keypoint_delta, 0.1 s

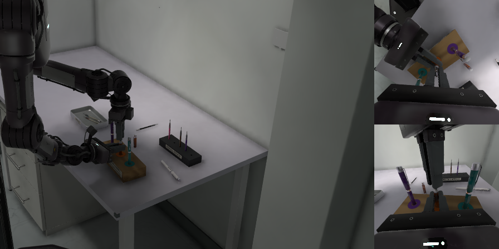R -185 923 1478, 71 21 68, 69 0 -72, 10. L -186 877 1478, 0 100 0, 20 0 98, 9. Base. Camera 998, 3 48 87, 100 -6 0

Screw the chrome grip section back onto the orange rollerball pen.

R500500500507500494494500507 L500501502499499492502499509 B500500500
